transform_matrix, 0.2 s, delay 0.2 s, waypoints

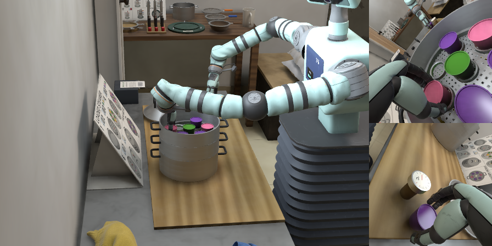R 373 -492 46, 0 -1 -100, 50 87 -1, 56, tips 12 4 104, 18 73 106, 3 74 105. L 595 44 171, 0 0 -100, 13 99 0, 34, tips 13 -14 104, 17 -61 105, 3 -60 105. Base. Camera 704 1670 999, -8 -89 -44, -100 9 1
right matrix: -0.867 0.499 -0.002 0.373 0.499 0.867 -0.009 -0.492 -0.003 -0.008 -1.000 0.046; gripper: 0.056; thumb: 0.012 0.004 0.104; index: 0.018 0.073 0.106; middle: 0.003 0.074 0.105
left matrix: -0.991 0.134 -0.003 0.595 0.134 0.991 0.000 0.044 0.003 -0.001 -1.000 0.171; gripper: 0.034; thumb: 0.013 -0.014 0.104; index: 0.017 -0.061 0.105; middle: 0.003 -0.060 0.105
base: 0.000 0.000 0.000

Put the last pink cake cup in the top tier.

right matrix: -0.867 0.499 0.002 0.373 0.499 0.867 0.002 -0.492 0.000 0.003 -1.000 0.044; gripper: 0.043; thumb: 0.013 0.012 0.104; index: 0.018 0.067 0.106; middle: 0.003 0.066 0.105
left matrix: -0.993 0.117 -0.005 0.596 0.117 0.993 0.001 0.044 0.005 0.000 -1.000 0.172; gripper: 0.037; thumb: 0.012 -0.012 0.104; index: 0.018 -0.063 0.106; middle: 0.003 -0.062 0.105
